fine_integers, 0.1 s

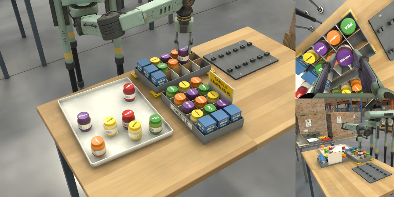R 398 449 131, 1 0 -100, 22 98 0, 46. Base. Camera 1828 131 1009, -77 7 -63, 13 99 -4
39839,44944,13128,3476,31168,21,4565,0,0,0

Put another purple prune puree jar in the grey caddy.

39839,44944,11228,3469,31169,33,3805,6,-3,-1
